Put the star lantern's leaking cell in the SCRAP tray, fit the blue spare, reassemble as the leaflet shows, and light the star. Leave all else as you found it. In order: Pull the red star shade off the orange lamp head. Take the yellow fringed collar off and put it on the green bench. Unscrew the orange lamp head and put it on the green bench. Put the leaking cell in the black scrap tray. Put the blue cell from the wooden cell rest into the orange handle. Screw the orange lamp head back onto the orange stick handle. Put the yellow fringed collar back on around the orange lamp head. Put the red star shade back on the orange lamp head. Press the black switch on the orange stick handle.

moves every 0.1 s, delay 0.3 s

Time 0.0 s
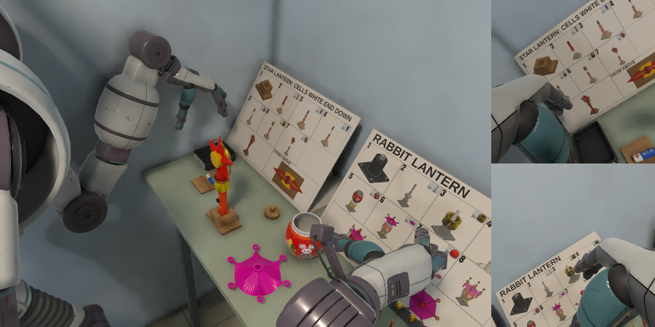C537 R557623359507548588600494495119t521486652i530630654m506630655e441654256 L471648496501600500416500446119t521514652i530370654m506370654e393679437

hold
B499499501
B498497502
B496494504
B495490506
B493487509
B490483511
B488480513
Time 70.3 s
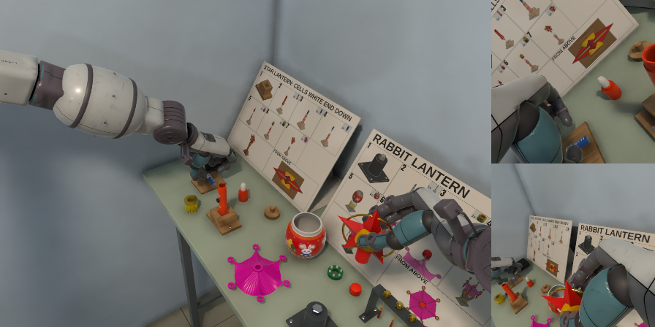C537 R556625366437570533546500589028t522531653i529580654m506579654e574607211 L479681472490598517414500449016t524468633i526417635m509446593e376568404

Lt500501500i500501500
Lt500498499i501503499m500500498
Lt500498500i500501500m500500501
L500502500t500498499i500501499m499500500
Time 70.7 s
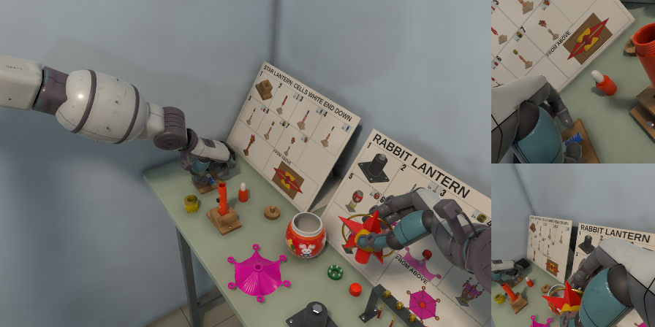C537 R556625366437570533546500589028t522531653i529580654m506579654e574607211 L479684472490598516414500450014t524467633i526419635m509446593e377569403

L501503501t500499500i500499500m500500501
L501504502
L502504503500499501500
Rt501523494i500484495m500493497 L501505502
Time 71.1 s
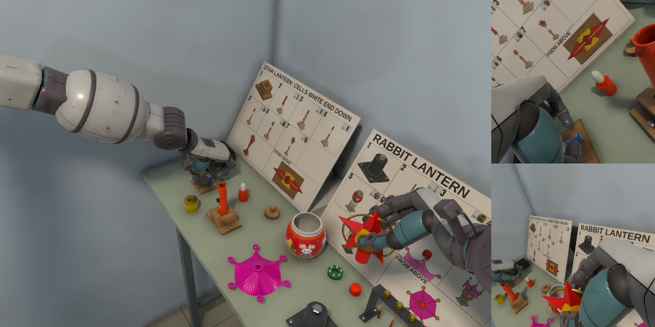C537 R556625366437570533546500589028t522531653i529580654m506579654e574607211 L479684472491598516414500450011t524465633i526421635m508446593e377570403

L501505501
L500505501
L500505501
L500505501
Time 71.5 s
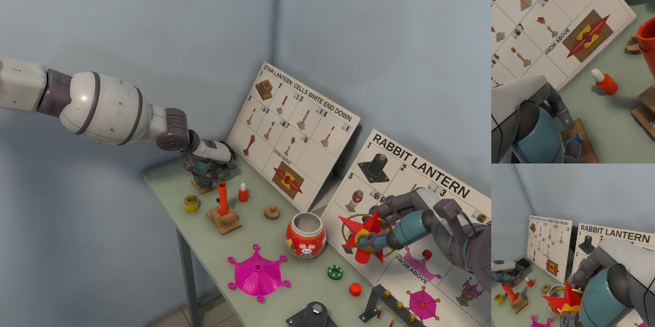C537 R556625366437571533546500589028t522531653i529580654m506579654e574607211 L480686473490598516414499449011t524464633i526420635m509446593e379571403

L500505500
L500505500
L500506500
L500506500
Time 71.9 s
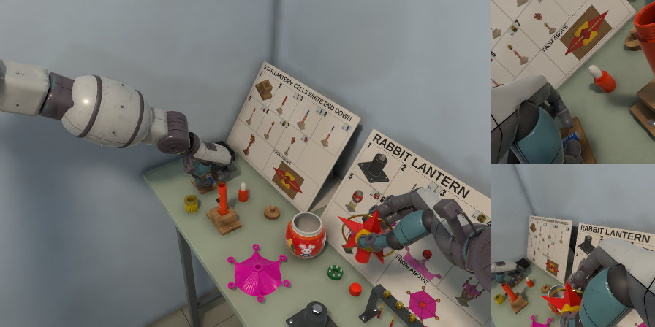C537 R556625366437570533546500589028t522531653i529580654m505579654e574607211 L480688473489598516414499449011t524464633i526420635m509446593e379573403

L500500500
Li499498501
Li499498501
L500500500
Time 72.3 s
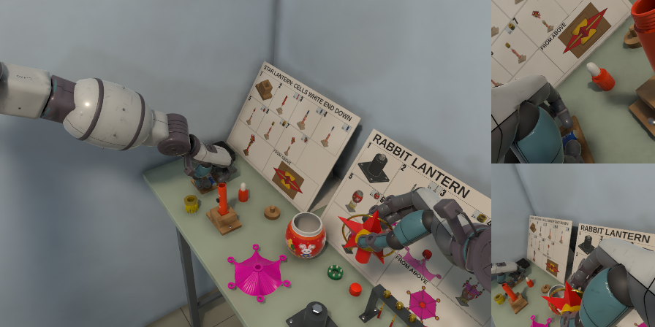C537 R556625366437570533546500589028t522531653i529580654m505579654e574607211 L480690473490598516414500449011t524464633i526421634m509446593e380574403

hold
Li500499501
Lt500499500i500500501
Lt500495500i501504500
Li501505500
L500501500500499500500i501505500
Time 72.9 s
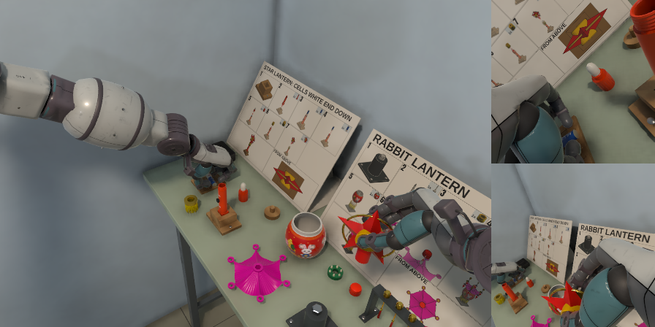C537 R556625366437570533546500589028t522531653i529580654m505579654e574607211 L480689473490598516414499449012t524464633i526419635m509446593e380574403

L500500500i500504500
Lt500499500i500505500
Lt500498500i500505500
L500500500500499500500t500497500i500499500
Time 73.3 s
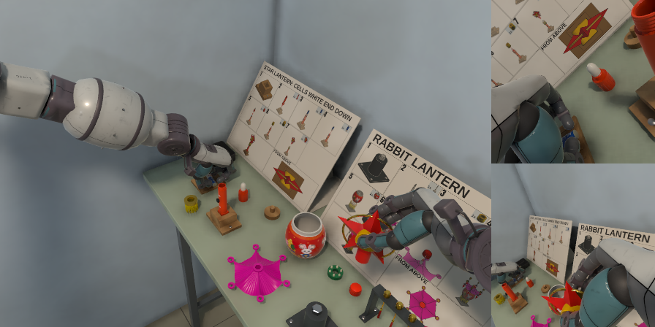C537 R556625366437570533546500589028t522531653i529580654m505579654e574607211 L480689473490598516415500448004t525459633i527425635m509446593e380574403

Lt500496500
L499501499500499500500t500496500i500499500
L500500500t500498499i501505499m500500499
Lm500500497
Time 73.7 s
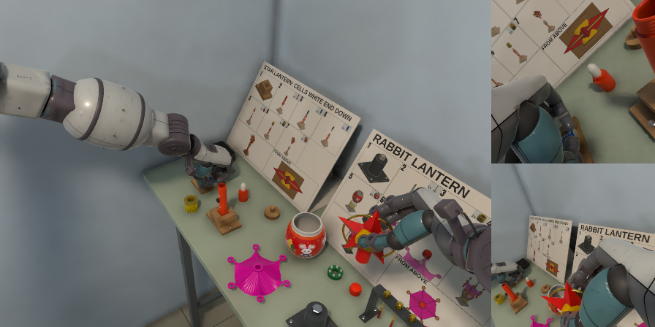C537 R556625366437570533546500589028t522531653i529580654m505579654e574607211 L480689473489598516415499447000t524457633i527426635m509446593e380574403

Li501506498m500500496
Lt500498499m500500496
Lm500500497
Lt501497498i501505497m500500498
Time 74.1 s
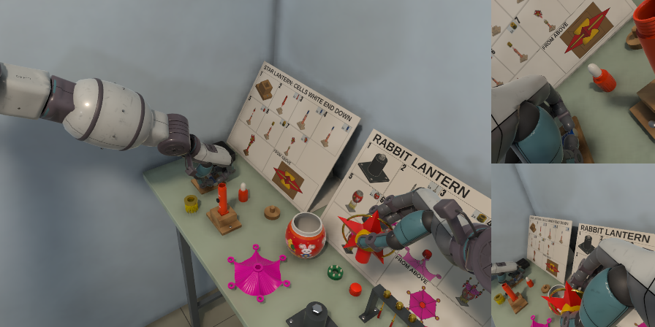C537 R556625366437570533546500589028t522531653i529580654m505579654e574607211 L480689473489598516415500447000t524456633i527427636m509446590e380574403

Lt501496498i501506497
Lm500500499
Lt500495498i501507497m500500499
Lm500500498
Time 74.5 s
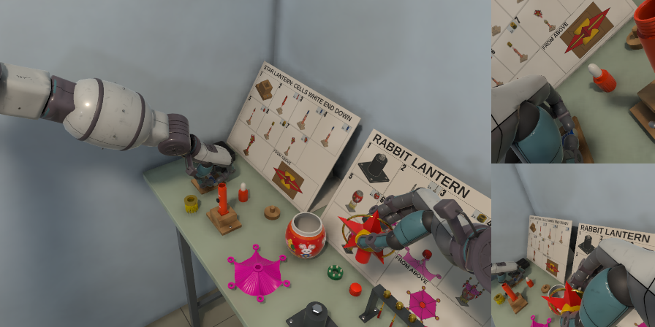C537 R556625366437570533546500589028t522531653i529580654m505579654e574607211 L480689473489598516415500447000t524456633i527427636m509446587e380574403

Li502508496
Lt501494497
Lt501493497i501509495m500500499
L499496499i501510495
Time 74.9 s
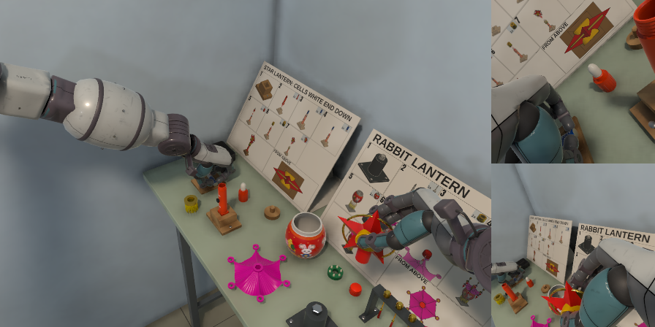C537 R556625366437570533546500589028t522531653i529580654m505579654e574607211 L480689473489598516415500447000t524456633i527427636m509446585e380574403

L499491499t501492497i501511495m500500499
L500484500t502491496m500499498
L500479500t502490495i502511494
L500471498496499496500
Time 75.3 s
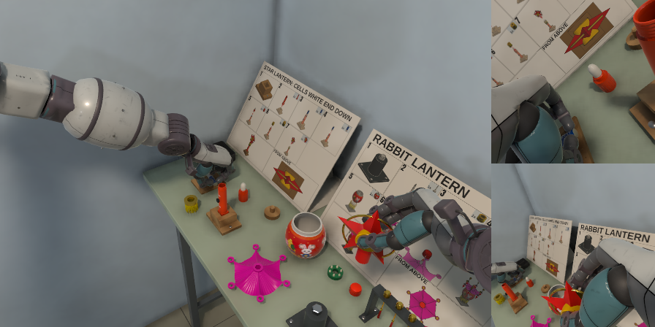C537 R556625366437570533546500589028t522531653i529580654m505579654e574607211 L480688473489598516415499447000t524456633i527428636m509446584e379573403

L501465495491497492500t502489494i503512493m500500499e481482502
L500463491485494486500e474488500
L501463488480492482500t502487494i502514493m500500499e467500498
L500465488478491479500e462512495
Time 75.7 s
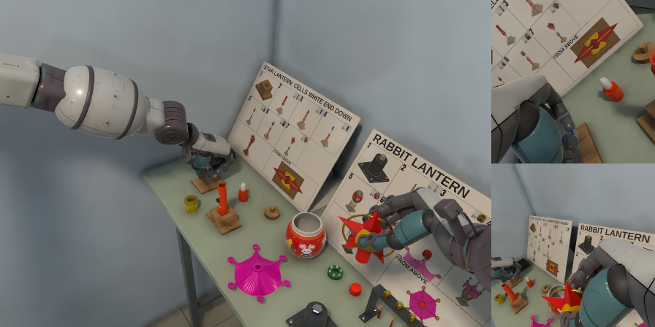C537 R556625366437570533546500589028t522531653i529580654m505579654e574607211 L480679472493599513416501446000t524456633i527428636m509445582e375569403

L500467487478492479500t502486494i502515492m500500498e463520494
L501466487478492478500e464522492
L501468485477492478500t502485492i503515491e467525490
L502475481477491478500e470529488
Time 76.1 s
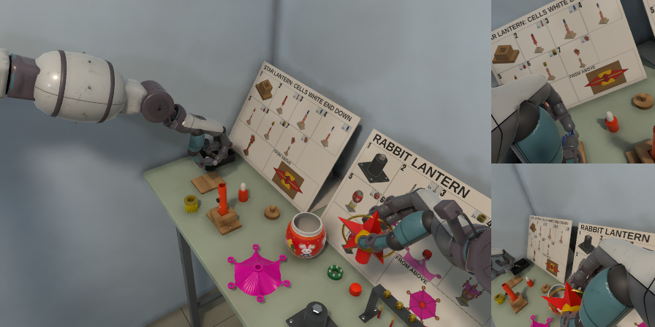C537 R556625366437570533546500589028t522531653i529580654m505579654e574607211 L481664466517598487423505436000t524456634i527428636m509445581e363567403

L503479480478491478500
L504485476478491478500
L504491473477491479500
L505496470477491478500
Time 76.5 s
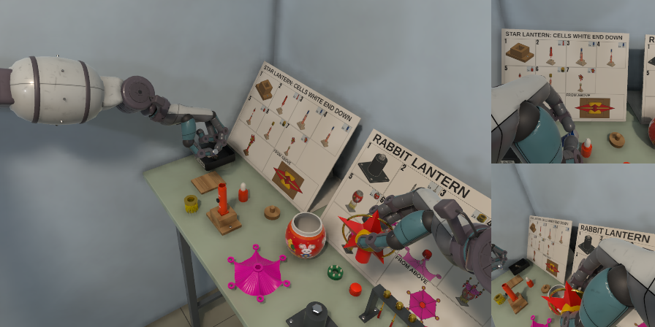C537 R556625366437570533546500589028t522531653i529580654m505579654e574607211 L483651458547580463433505426000t524456634i527428636m509445580e350576399

L506498469478491478500
L506502468479492479500
L506502470480492480500e489550472
L505507478485494485500e495544475
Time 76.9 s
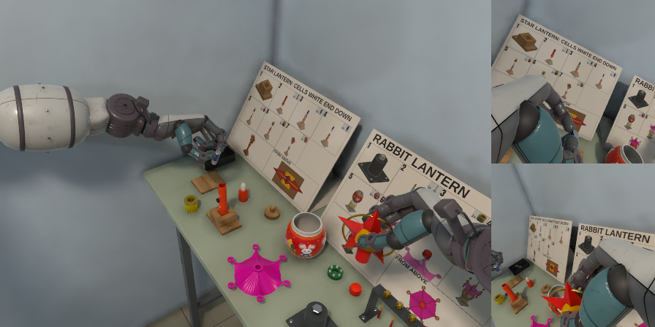C537 R556625366437570533546500589028t522531653i529580654m505579654e574607211 L487646445574545450445498417000t524456634i527428636m509445580e338596390

L503511487490496491500e500536480
L502510494495498495500e502523487
L500506498
hold
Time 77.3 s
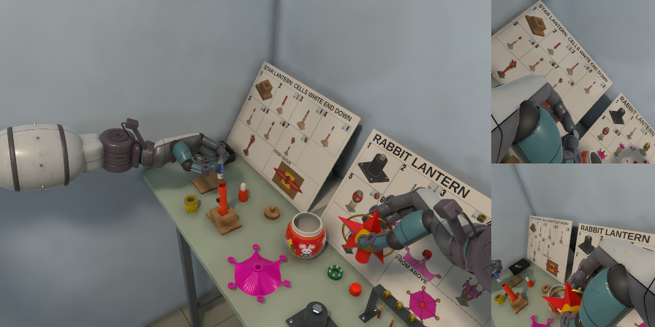C537 R556625366437570533546500589028t522531653i529580654m505579654e574607211 L489646436584519450450491414000t524456634i527428636m509445580e335609383

Rt501523494m501493498
hold
hold
L501500500
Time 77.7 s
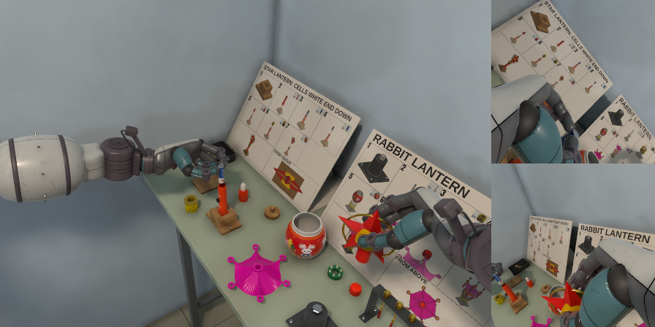C537 R556625366437570533546500589028t521531653i529580654m506579654e574607211 L489648435585515450451490413000t524456634i527428636m509445580e335615379

hold
hold
Lt503484492m500499499
hold
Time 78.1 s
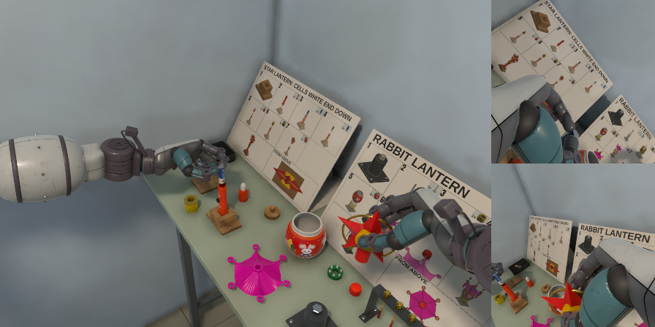C537 R556625366437570533546500589028t521531653i529579654m506580654e574607211 L489648435585515450451490413000t524456634i527428636m509445580e336615379

hold
L500502502500500499500
L500504504499500498500e505511495
L499505503e504510495
Le502505497
hold
L500500500
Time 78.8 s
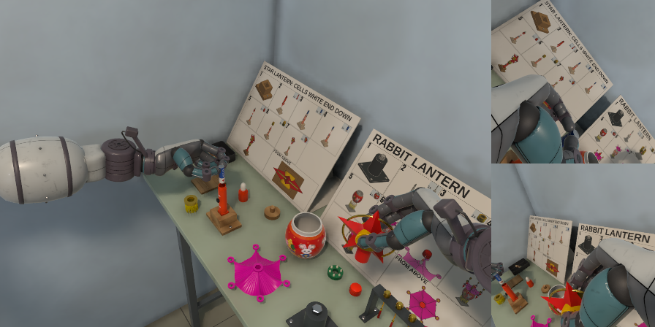C537 R556625366437570533546500589028t521531653i529579654m506580654e574607211 L489648436585514450451490413000t524456634i527428636m509444579e337617379

hold
hold
L501501500
L501503500499500500500
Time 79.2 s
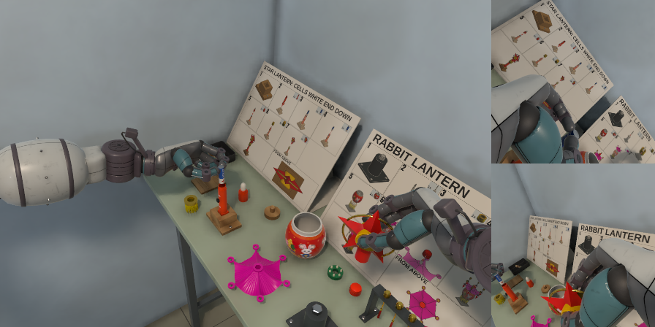C537 R556625366437570533546500589028t521531653i529579654m506580654e574607211 L489649437585513450451490414000t524456634i527428636m509444579e337618378

L500505500e503509496
L500505500e503511494
Rt503523494 L500506500e503511494
L500504501
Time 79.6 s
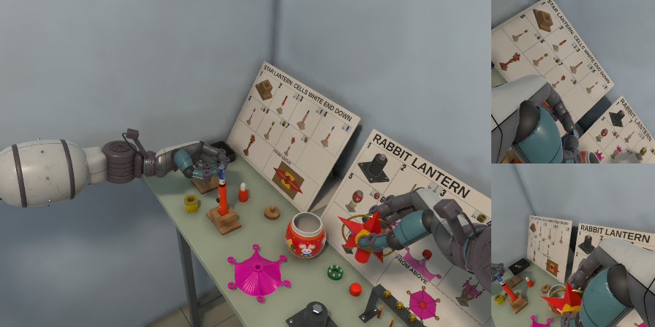C537 R556625366437570533546500589028t521531653i529579654m506580654e574607211 L489650437585513450451489414000t524456634i527428636m509444579e337618378

L500507500
L500506500e504509495
L500505500e504510494
L500506499e504510494
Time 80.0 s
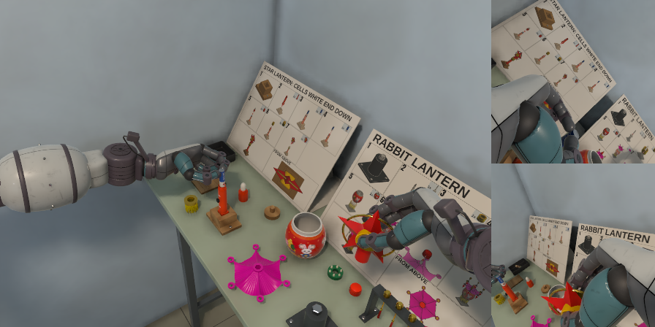C537 R556625366437570533546500589028t521531653i529580654m506580654e574607211 L489653437585513450451489414000t524456634i527428636m509444579e339623375

L500505500e504509495
L500505500e504508495
L500505501
L500506500t504485492i503515490
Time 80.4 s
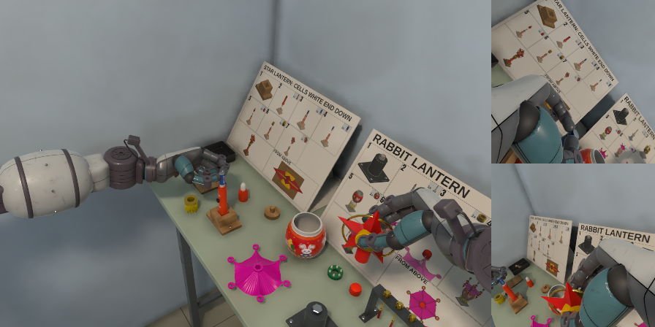C537 R556625366437570533546500589028t521531653i529580654m506580654e574607211 L489655437585513450451489414000t524456634i527428636m509444579e340626373

L500506500
L500506499
L500505500
L500506500
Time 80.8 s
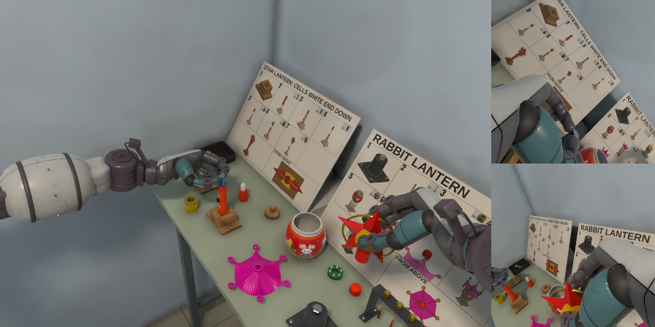C537 R556625366437570533546500589028t521531653i529580654m506580654e574607211 L489657437586513450451489414000t524457634i527428636m509444579e341628372

L500505500
L500506500
L500505500
hold
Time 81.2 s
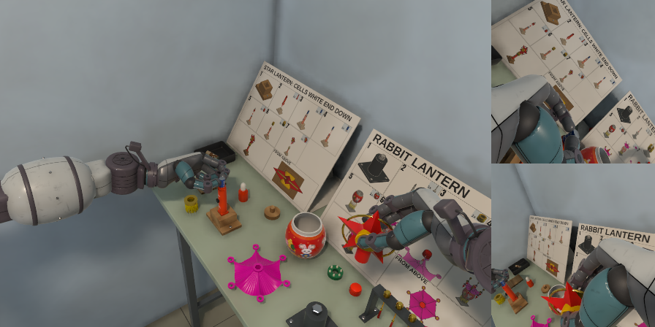C537 R556625366437570533546500589028t521531653i529580654m506580654e574607211 L489659437585513450451489414000t525457634i527429636m509444579e342630371

hold
hold
Lt502488495i502513495
Lt503497506i499500509m500501502
Lt501518518i495472520m500501506
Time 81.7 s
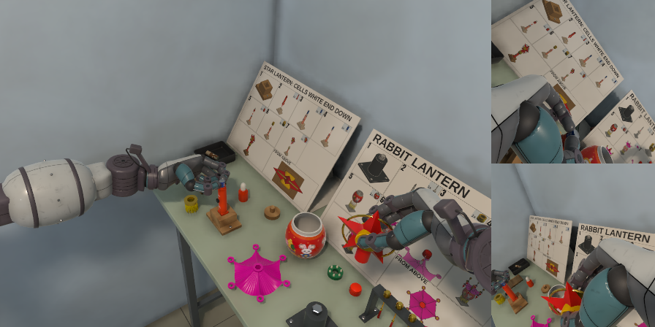C537 R556625366437570533546500589028t521531653i529580654m506580654e574607211 L489660437586513450451489414000t525457634i527429636m509444579e343630370

Lt491544518i494450516m500500507
Lt495552510i497451506m500500507
Lt499534500m500500507
Lt502516498i501489498m500501506
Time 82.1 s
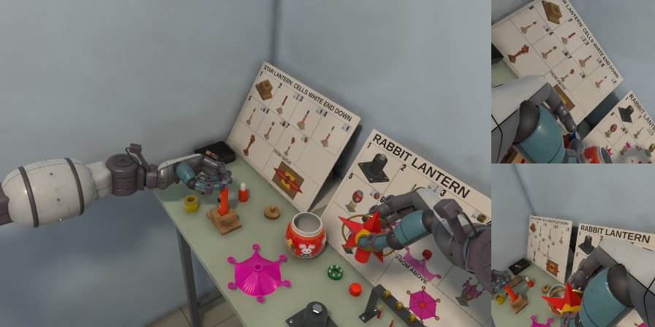C537 R556625366437570533546500589028t521531653i529580654m506580654e574607211 L489660437585513450451489414018t526467648i523411654m509445583e343630370

Rt504524494 Lt500507498i500495498m500501504
hold
hold
Lt500501500
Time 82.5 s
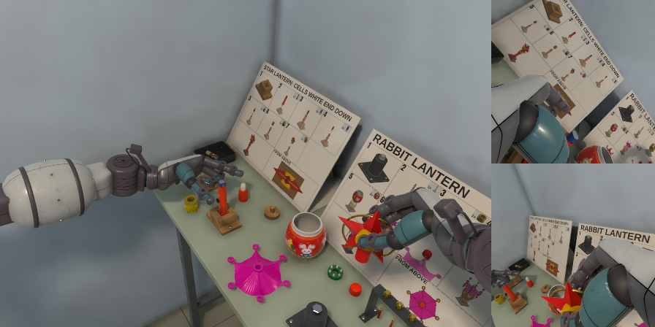C537 R556625366437570533546500589028t521531653i529580654m506580654e574607211 L489661437586513450451489414082t522512652i522373654m509446592e343630370

Le504509494
Le507517488
Le509520484
Le511520484
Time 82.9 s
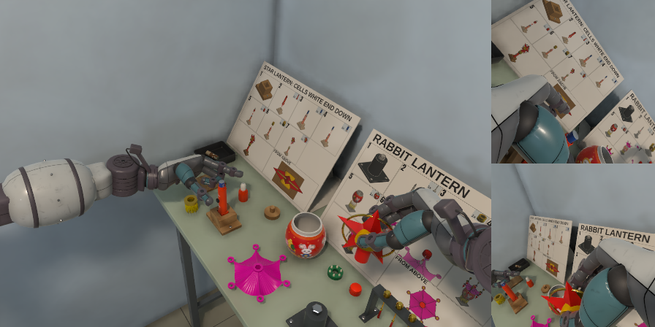C537 R556625366437570533546500589028t522531653i529580654m506580654e574607211 L489660437586513450451489414083t521514652i522376654m509446593e343631369

Le513520483
Le514521482
Le516521482
L501499500e518521482
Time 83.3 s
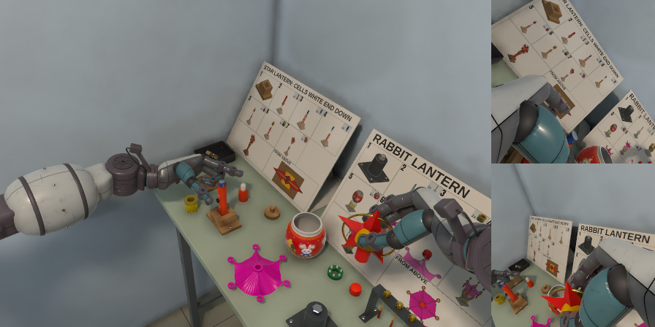C537 R556624366437570533546500589028t522531653i529580654m506579654e574607211 L489660437586513450451489414083t521514652i522376654m509446593e346638365

Le521521481
Le523520480
Lt500499500i499501500e525519480
L500494501501498505500t500496501i500504500e512511488
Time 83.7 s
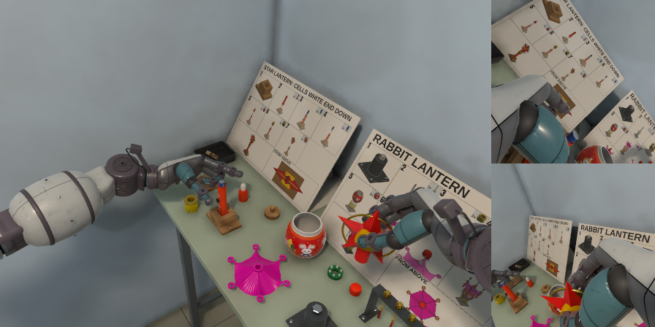C537 R556625366437570533546500589028t522531653i529580654m506579654e574607211 L489661437585513450451489414083t521514652i522376654m509446593e352646357

L500487502501495512500t500493501i500506500e489497503
L501478505503492519500t500491501i500506499e473481520
L502478506503490524500t500490501i500503498e473472528
L505480508504488526500t500490500e483469533
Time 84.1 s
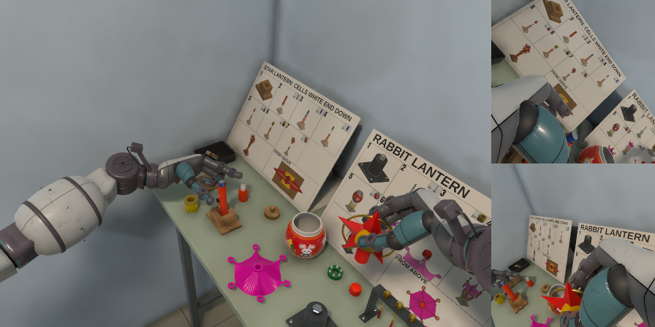C537 R556625366437570533546500589028t522531653i529580654m506579654e574607211 L489660437586517451453487413077t521511652i522383656m509446593e360653350

L510484514504486530500t500489500i500503499e504472535
L514491519505485534500t500489500i500507500e530478534
L518497525505484536500t500489500i500510500
L520503527505483537500t500489500i500511500
